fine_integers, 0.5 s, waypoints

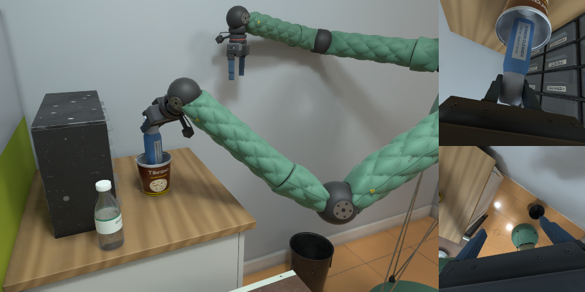R 886 61 329, 0 0 -100, 0 -100 0, 110. L 1017 485 220, 74 -30 -59, 37 93 0, 38. Camera 480 1258 511, 35 -87 -36, -93 -37 0
88554,6143,32942,31393,0,-25,11000,101711,48487,22039,4197,21764,-2178,3765

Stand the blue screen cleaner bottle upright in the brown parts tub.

88562,6123,32938,31406,0,-10,11000,101645,48520,14435,4184,21757,-2178,0
